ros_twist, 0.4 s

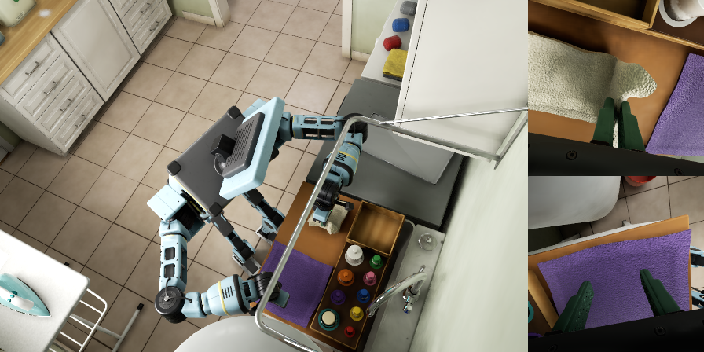R 515 -219 94, 0 0 -100, -96 -27 0, 60. L 459 119 106, 5 -16 -99, 29 -94 17, 7. Base. Camera 879 -318 1596, -43 25 -87, 72 68 -16

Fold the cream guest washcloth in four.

right_twist: {linear: {x: 0.000, y: 0.000, z: 0.000}, angular: {x: 0.00, y: 0.00, z: 0.00}}
right_gripper: {position: 0.060}
left_twist: {linear: {x: -0.015, y: 0.048, z: 0.017}, angular: {x: -0.24, y: -0.08, z: 0.00}}
left_gripper: {position: 0.005}
cmd_vel: {linear: {x: 0.000, y: 0.000}, angular: {z: 0.000}}
